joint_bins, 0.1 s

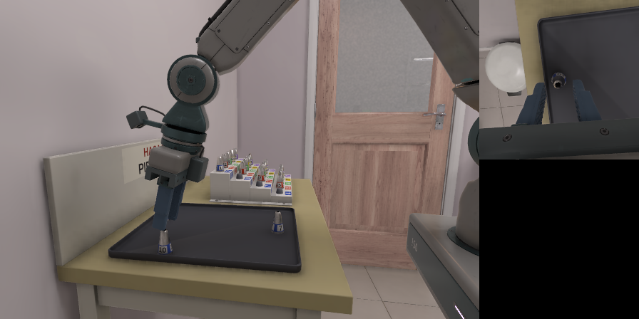R joints -9 28 5 108 -8 29 12, 586 122 70, 26 4 -97, 14 -99 -1, 33. Torso joints 527. Camera 336 484 233, 31 -94 -16, -95 -32 -1

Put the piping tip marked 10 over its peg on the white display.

127 134 127 128 127 123 129 77 128
